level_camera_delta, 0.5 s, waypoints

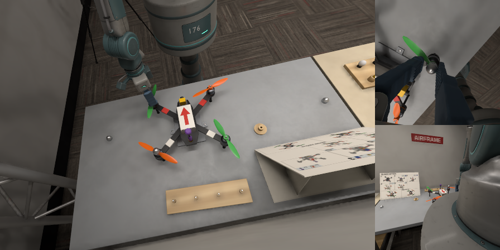R -228 568 431, 1 100 0, -44 0 90, 31. Base. Camera 684, -11 89 45, 99 12 0

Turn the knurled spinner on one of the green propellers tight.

R497500494501449500469
